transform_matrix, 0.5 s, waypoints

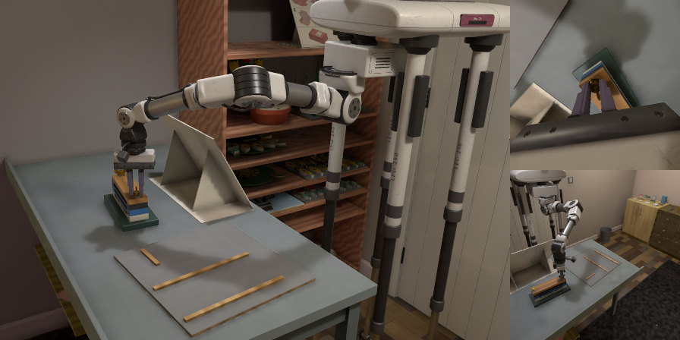R 815 -175 114, 0 0 -100, 93 -37 0, 17. Base. Camera 1135 1133 677, -45 -82 -35, -88 47 3
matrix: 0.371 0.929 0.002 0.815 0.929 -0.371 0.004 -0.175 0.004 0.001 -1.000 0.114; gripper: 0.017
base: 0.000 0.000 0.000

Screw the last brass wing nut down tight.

matrix: 0.759 0.651 0.001 0.815 0.651 -0.759 0.000 -0.175 0.000 0.001 -1.000 0.114; gripper: 0.010
base: 0.000 -0.001 0.000
